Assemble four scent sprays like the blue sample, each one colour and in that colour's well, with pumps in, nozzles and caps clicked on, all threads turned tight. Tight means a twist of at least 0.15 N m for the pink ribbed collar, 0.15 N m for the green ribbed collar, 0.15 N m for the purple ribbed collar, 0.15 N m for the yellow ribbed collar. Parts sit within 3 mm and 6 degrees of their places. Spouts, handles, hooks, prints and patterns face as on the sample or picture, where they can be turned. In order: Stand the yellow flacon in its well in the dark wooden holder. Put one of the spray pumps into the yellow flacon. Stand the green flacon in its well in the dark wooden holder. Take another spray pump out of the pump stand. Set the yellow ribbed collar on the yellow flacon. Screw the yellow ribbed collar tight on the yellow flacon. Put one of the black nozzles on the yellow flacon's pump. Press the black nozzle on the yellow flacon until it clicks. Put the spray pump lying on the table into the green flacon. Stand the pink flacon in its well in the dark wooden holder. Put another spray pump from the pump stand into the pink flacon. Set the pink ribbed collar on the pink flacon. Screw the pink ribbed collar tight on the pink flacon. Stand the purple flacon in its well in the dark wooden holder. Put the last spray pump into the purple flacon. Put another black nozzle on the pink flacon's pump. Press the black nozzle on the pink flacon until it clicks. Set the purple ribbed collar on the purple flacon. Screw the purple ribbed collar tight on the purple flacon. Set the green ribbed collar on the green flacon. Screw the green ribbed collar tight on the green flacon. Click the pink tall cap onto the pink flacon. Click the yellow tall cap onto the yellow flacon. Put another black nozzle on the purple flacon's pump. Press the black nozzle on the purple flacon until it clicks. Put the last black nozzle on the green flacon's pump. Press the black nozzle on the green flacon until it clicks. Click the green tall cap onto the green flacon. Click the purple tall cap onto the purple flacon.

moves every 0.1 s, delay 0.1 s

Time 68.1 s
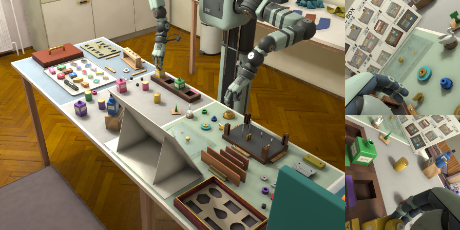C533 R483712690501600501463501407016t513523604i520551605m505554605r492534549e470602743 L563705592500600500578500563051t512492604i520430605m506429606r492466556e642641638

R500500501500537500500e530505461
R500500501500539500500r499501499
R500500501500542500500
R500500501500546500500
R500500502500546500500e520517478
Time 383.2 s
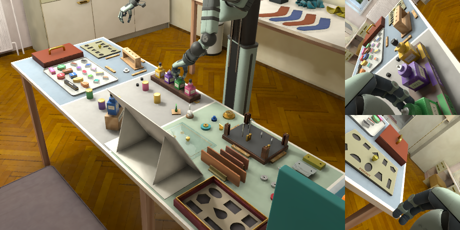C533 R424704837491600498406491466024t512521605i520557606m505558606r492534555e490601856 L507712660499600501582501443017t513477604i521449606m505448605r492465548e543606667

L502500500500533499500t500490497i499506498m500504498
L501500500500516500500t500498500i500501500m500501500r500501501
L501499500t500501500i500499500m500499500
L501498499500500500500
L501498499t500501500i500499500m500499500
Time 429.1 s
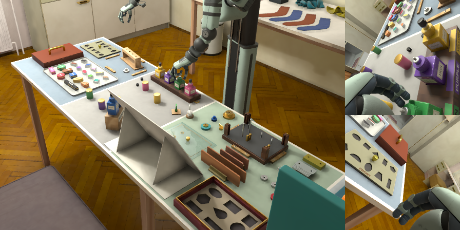C533 R424704837491600498406491466024t512521605i520557606m505558606r492534555e490601856 L507712660500600500600500504034t513484605i520437605m505438605r491466555e547599668

Lt500495500i500504500m500505500
Lt500495500i500504500m500506500
Lt500495500i500504500m500506500
Lt500495500i500504501m500506500
Lt500501499i500504500m500500499
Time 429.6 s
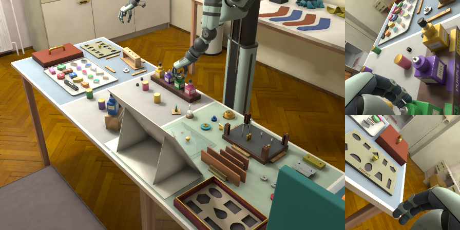C533 R424704837491600498406491466024t512521605i520557606m505558606r492534555e490601856 L508712660500600500600500504021t513478605i520443605m505445606r491466555e547598668

Lt500501499i500505500
Li500506500
Lt500493499i500502499m500504499
Lt501484496i499505498m500508498r500500498
Li499504498m500507498
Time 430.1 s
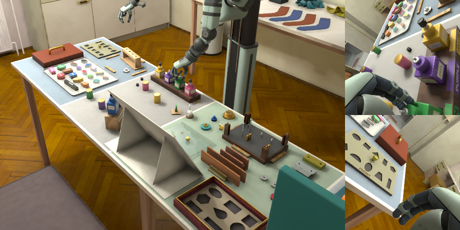C533 R424704837491600498406491466024t512521605i520557606m505558606r492534555e490601856 L507712660500600500600500504020t513479604i520448606m505446605r491466555e547598668

Lt501484496i499506498m500508497r500500497
Lt501483495i499507497m500510496
Lt501482494i499508497r500500498
Lr500500498
Li499507498r500500498
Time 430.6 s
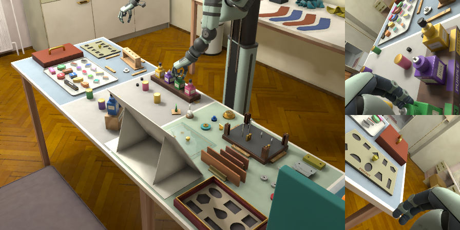C533 R424704837491600498406491466024t512521605i520557606m505558606r492534555e490601856 L508712660500600500600500504016t513476604i520448605m506446605r491466551e547598668

Lr500500498
hold
Lm499511495r500499498
L501500500500502500500
L501500500500511500500
L502499500500520500500
L502499499500515500500r500499499
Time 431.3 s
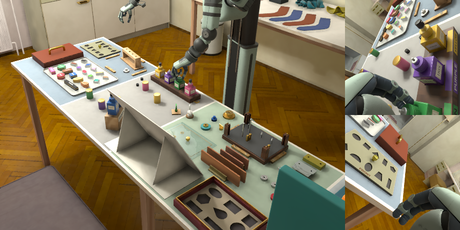C533 R424704837491600498406491466024t512521605i520557606m505558606r492534555e490601856 L507712661500600500600500497016t513476604i520448605m505446605r491465548e547599668

hold
L501499500500501500500t499480493i498509497m500511495r500499499
Lt499478492i498510497m500512495
L501500500500501500500t499475491i498511496m500514494
L501500500500508500500
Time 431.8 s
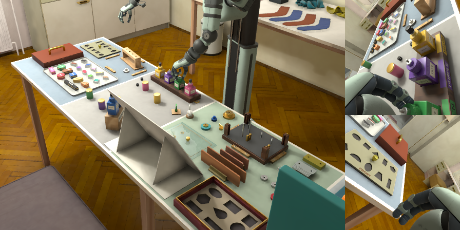C533 R424704837491600498406491466024t512521605i520557606m505558606r492534555e490601856 L508712660500600500599500483016t515476604i520448605m505447605r491464547e547600667

L502500500500514500500
L502500500500510500500t497476490
hold
L502499501500501500500
hold
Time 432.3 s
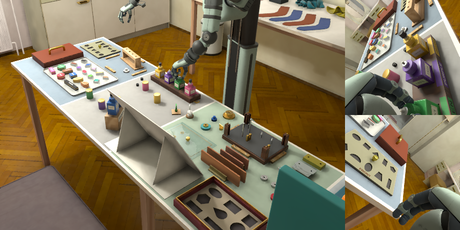C533 R423704836491600498406491466024t512521605i520557606m505558606r492534555e490601856 L508712660500600500595500470015t518475604i520448605m506447605r491464547e547601666

L501500500500501500500t494476490
L501500500500505500500
L502499501500509500500
L501500500500507500500t493476490
L501500500
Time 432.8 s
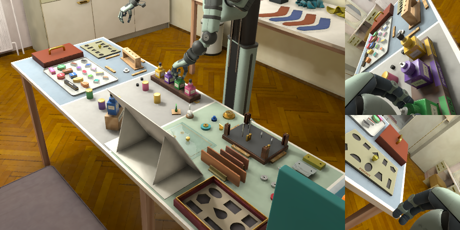C533 R424704837491600498406491466024t512521605i520557606m505558606r492534555e490601856 L508712660500600500593500464015t518475604i520448605m506447605r491464547e547602666

hold
Lt491476490
Lt496482494i499508497m499510496
L502499500t497494498i500503499m500504498
L501499499t503501500i500497501m500501500
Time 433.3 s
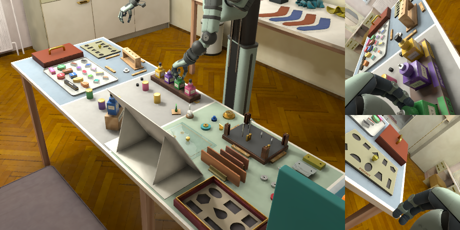C533 R424704837491600498406491466024t512521605i520557606m505558606r492534555e490601856 L508712661500600500592500462013t515474604i519451604m506446605r491464547e547602666

Lt503501500i500496501m500500499
Lt502501500
Lt500501500i500497500m500499500
L501499500t500503500i500496500m500497500
Lt498507500i500493500m500493500r500501502
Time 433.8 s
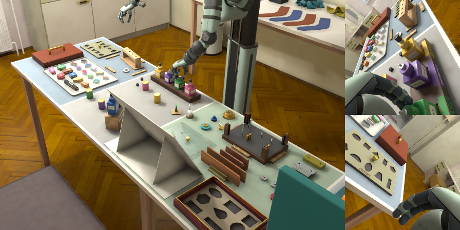C533 R424704837491600498406491466024t512521605i520557606m505558606r492534555e490601856 L508712660500600500592500461019t518477604i520446605m506444605r491464547e547602666

Lt497508500i500491500m500492500r500501504
L501496500t496506500r500501504
L501493500t496503500r500501505
L501488500m499499500r500501504
L500484500r500501504
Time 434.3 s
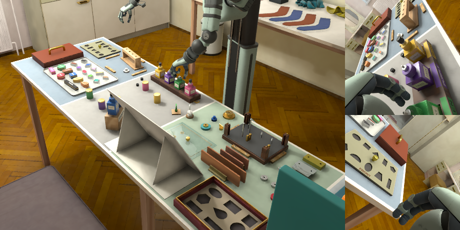C533 R424704836491600498406491466024t512521605i520557606m505558606r492534555e490601856 L508710660500600500592500461036t514485604i520437605m506436605r491466552e547601667

L494481501500497500500
L486480502500494500500t500501500i500498500m500498500
L475486504500491500500t500504500i500495500m500495500
L466495505500487500500m500496500
L458504506500485500500
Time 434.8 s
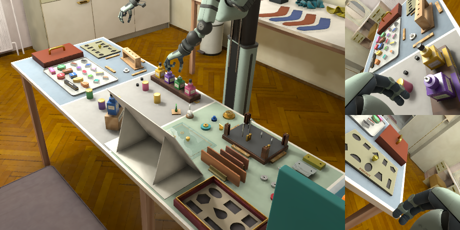C533 R424704837491600498406491466024t512521605i520557606m505558606r492534555e490601856 L499701662500600500596500472041t513487604i520434605m505433605r491466555e547594672

L455512506500484501500
L455517506500483501500
L458518506500484500500
L465517505500487500500
L473516503499489501500
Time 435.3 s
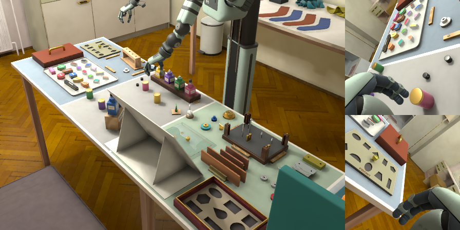C533 R423704837491600498406491466024t512521605i520557606m505558606r492534555e490601856 L475709665501600500600499501045t513489604i520432605m505432605r491466555e534601680

L484512502499493501500
L493507501500497501500
L498503500
hold
hold
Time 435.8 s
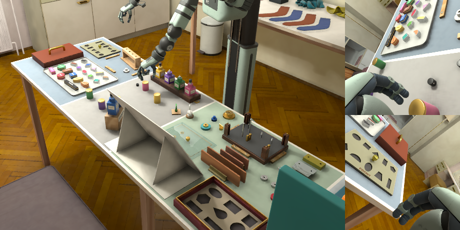C533 R424704837491600498406491466024t512521605i520557606m505558606r492534555e490601856 L468714666500600500599500510045t513489604i520432605m505432605r491466555e529608683

hold
hold
hold
L502500499
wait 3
L499501499
L496504499
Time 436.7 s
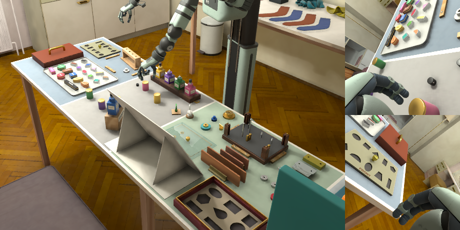C533 R424704837491600498406491466024t512521605i520557606m505558606r492534555e490601856 L468715666500600500599500510045t513489604i520432605m505432605r491466555e529608682

L495511499
L494516499t500497500i500502500m500502500
L496516499t500494500i500505500m500505500
L499513499
L501507500t500495500i500505500m500505500
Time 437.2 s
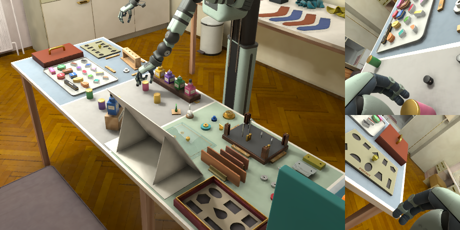C533 R423704837491600498406491466024t512521605i520557606m505558606r492534555e490601856 L465722665500600500599500510038t513486604i520435605m505435605r491466555e526615682

L502502500t500496500i500504500m500505500
Lt500496500i500504500m500505500
Lt500496500i500504500m500505500
Lt500501500i500504500m500501500
Lt500499500i500499500m500501500
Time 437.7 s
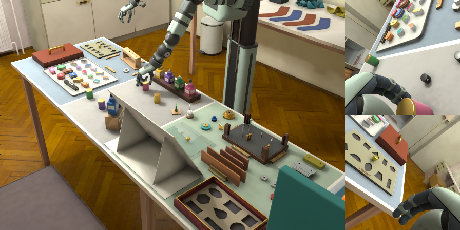C533 R424704837491600498406491466024t512521605i520557606m505558606r492534555e490601856 L465723665500600500599500510029t513482605i520440605m505441606r491466555e526617682

Lt500491498i500502499m500504498r500500499
Lt501483496i499505499m500507498r500500497
L501498500t501479494i499509498m500510496
L501493500t501481495
L502486499500499500500t501481495i499510498m500511496r500500498
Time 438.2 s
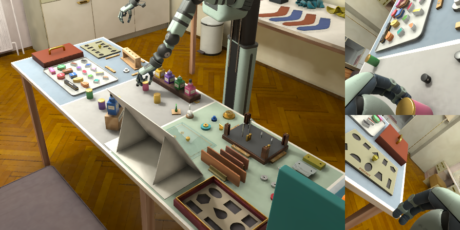C533 R424704837491600498406491466024t512521605i520557606m505558606r492534555e490601856 L465723665500600500599500510026t513480604i520441605m505441605r491466553e526617682

L507477497r500500498
L513469496i499509498r500500498
L522464493
L530464489500499500500r500499498
L537468487
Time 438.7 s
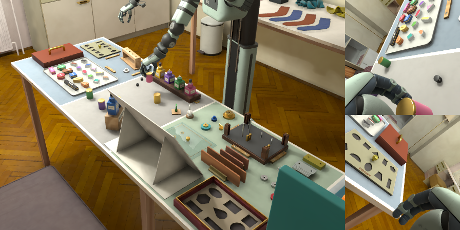C533 R423704837491600498406491466024t512521605i520557606m505558606r492534555e490601856 L472708663500600500599500512026t513480604i520442605m505441605r491466550e531604682

L543473485500499500500
L546479483500498500500r500499498
L548483482
L549486482500499499500
L549488483500498500500
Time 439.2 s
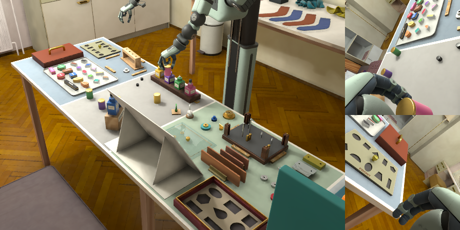C533 R424704837491600498406491466024t512521605i520557606m505558606r492534555e490601856 L496695654500600499599500514026t513480604i520442605m505441605r491464548e547588677

L548491483499498500500
L545494484
L535499488500499500500
L525504491
L514506495
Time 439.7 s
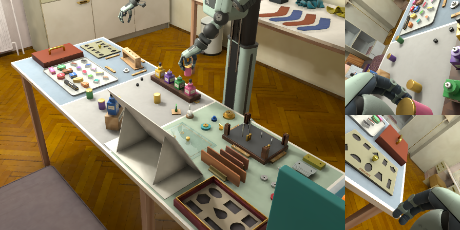C533 R424704837491600498406491466024t512521605i520557606m505558606r492534555e490601856 L518692646499600498599501517026t513480604i520442605m505441605r491464547e563583672

L506506498
L502504499
hold
hold
hold
hold
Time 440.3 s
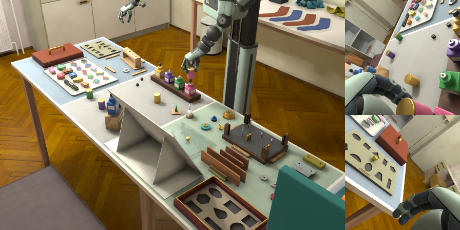C533 R424704837491600498406491466024t512521605i520557606m505558606r492534555e490601856 L520694645500600498599501517026t513480604i520442605m505441605r491464547e564585669

hold
L501500501t502481495m499510497r500499499
hold
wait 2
L501501500501500500500t503472490i499513496m500514495
L501502500t504469487i498515495m500516494
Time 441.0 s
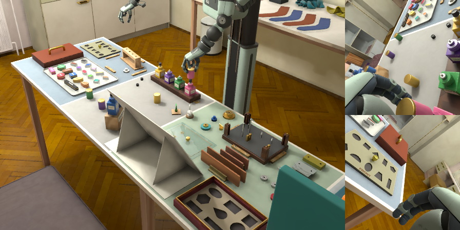C533 R424704837491600498406491466024t512521605i520557606m505558606r492534555e490601856 L520694645500600498599501517026t513480604i520442605m504441605r491463546e564584669

L500505500502500501500t504467486i498517494m500517493
L500509500i498517495
L501512500t502468486m500517493
L501514500
L501515500
